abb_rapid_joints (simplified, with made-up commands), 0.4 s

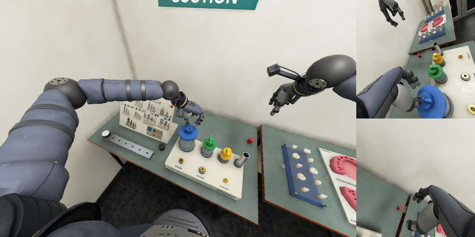R joints 112 60 -102 110 68 -80 72, 558 -299 1152, 1 0 -100, 94 -34 0, 52, tips 15 13 124, 24 80 126, 7 80 125, -10 40 66, -21 39 60. L joints 91 34 -98 101 90 -45 -1, 519 16 1029, 1 0 -100, -39 92 0, 24, tips 14 -27 124, 24 -66 125, 7 -66 125, -9 -40 66, -21 -39 60. Torso joints 761. Base. Camera 125 15 1473, 67 13 -73, 19 -98 0
T_ROB_R: MoveAbsJ [112.2,59.8,-102.4,110.2,67.7,-79.9,71.9], v10, fine, tool0;
T_ROB_R: g_MoveTo 51.9;
T_ROB_R: Set_thumb [14.8,13.1,124.1];
T_ROB_R: Set_index [24.0,80.0,125.8];
T_ROB_R: Set_middle [6.6,80.1,124.9];
T_ROB_R: Set_ring [-9.8,40.4,66.0];
T_ROB_R: Set_little [-21.5,38.9,59.6];
T_ROB_L: MoveAbsJ [91.3,34.0,-98.5,100.9,89.8,-45.0,-0.6], v10, fine, tool0;
T_ROB_L: g_MoveTo 23.8;
T_ROB_L: Set_thumb [14.2,-27.1,123.9];
T_ROB_L: Set_index [24.1,-65.7,125.3];
T_ROB_L: Set_middle [6.5,-66.1,125.0];
T_ROB_L: Set_ring [-9.5,-40.1,66.1];
T_ROB_L: Set_little [-21.2,-38.9,59.8];
Set_torso [761.0];
Set_base [0.0,0.0,0.0];

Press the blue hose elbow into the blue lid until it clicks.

T_ROB_R: MoveAbsJ [112.0,59.4,-102.4,109.3,67.9,-79.6,71.5], v10, fine, tool0;
T_ROB_R: g_MoveTo 51.8;
T_ROB_R: Set_thumb [14.5,13.8,124.9];
T_ROB_R: Set_index [24.0,79.9,125.8];
T_ROB_R: Set_middle [6.6,80.3,125.1];
T_ROB_R: Set_ring [-9.8,40.5,65.8];
T_ROB_R: Set_little [-21.1,39.4,59.3];
T_ROB_L: MoveAbsJ [89.6,33.7,-99.2,100.0,89.0,-43.7,-1.3], v30, fine, tool0;
T_ROB_L: g_MoveTo 22.9;
T_ROB_L: Set_thumb [15.8,-28.0,124.8];
T_ROB_L: Set_index [24.1,-65.1,125.2];
T_ROB_L: Set_middle [6.5,-66.0,125.0];
T_ROB_L: Set_ring [-9.5,-40.2,66.2];
T_ROB_L: Set_little [-20.6,-39.1,59.3];
Set_torso [759.9];
Set_base [-0.1,0.0,0.0];
